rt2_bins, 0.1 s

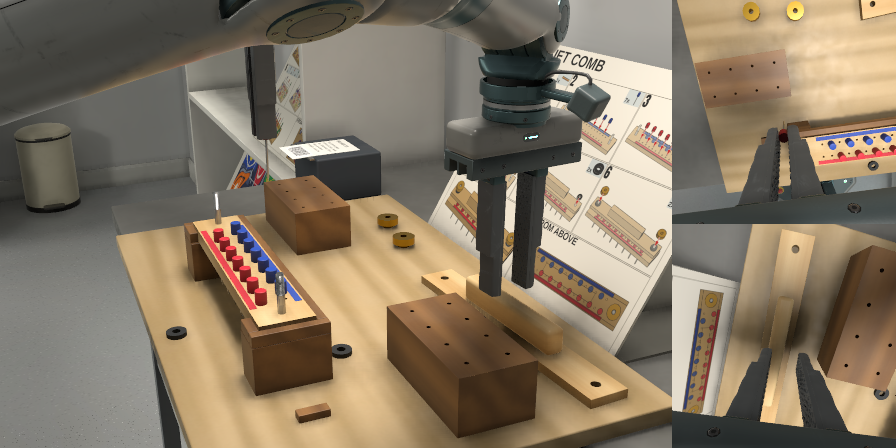R 709 -254 85, -1 0 -100, -100 -9 1, 30. L 555 64 190, 1 1 -100, -2 -100 -1, 11. Camera 273 -921 441, 33 88 -35, 93 -37 -3

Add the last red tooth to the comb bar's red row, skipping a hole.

0 128 128 128 128 128 128 196 113 119 126 128 128 128 255
